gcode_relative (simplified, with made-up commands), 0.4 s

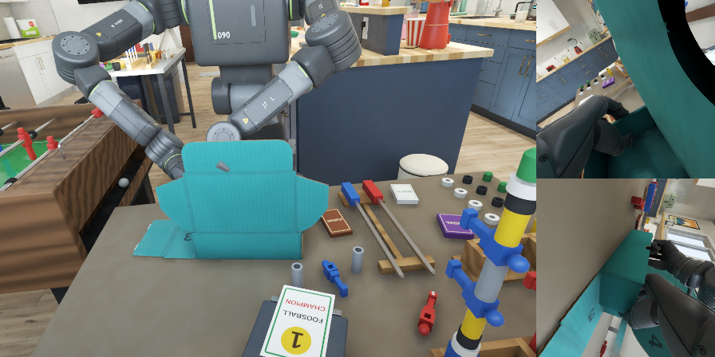R 537 -24 50, 88 6 -47, -7 100 1, 0, tips 16 43 123, 27 54 126, 4 36 115, -10 43 56, -22 41 51. L 521 174 47, 19 19 -96, 3 -98 -19, 19, tips 15 -33 124, 25 -67 127, 6 -66 127, -10 -40 64, -21 -39 60. Base. Camera 1056 201 450, -87 -12 -48, -11 99 -5

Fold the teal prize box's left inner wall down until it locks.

T1 G91 G1 X0.7 Y-0.1 Z-0.5
T2 G91 G1 X-0.1 Y4.4 Z16.1 A-0.5 B0.1 C-0.2 S6.8
T2 M100 (thumb) -0.2 4.4 0.0
T2 M100 (middle) -0.1 -1.2 -0.9
T2 M100 (ring) 0.1 -0.1 2.0
